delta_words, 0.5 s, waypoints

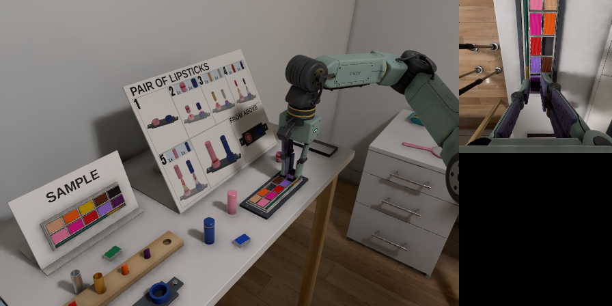R 172 486 757, 0 100 0, -79 0 62, 19. Base. Camera 529, 1 51 86, 100 -2 0

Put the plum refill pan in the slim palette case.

R down 11 tipaway 0 open 15 B500500500
